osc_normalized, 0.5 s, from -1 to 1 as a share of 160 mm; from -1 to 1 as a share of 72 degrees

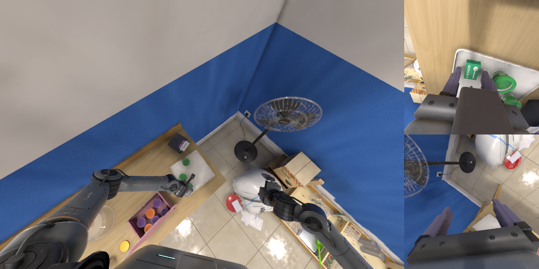R 317 -290 306, 42 0 -91, -91 0 -42, 94. L 249 113 38, 11 -9 -99, 62 78 -1, 49. Base. Head 10 66. Camera 219 10 1045, 40 7 -91, 18 -98 0

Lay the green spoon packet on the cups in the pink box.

[0.000, 0.000, 0.000, 0.000, 0.000, 0.000, -1.00, 0.013, -0.009, -0.100, 0.001, 0.002, 0.000, -0.04, 0.000, 0.000, 0.000, 0.000, 0.000]
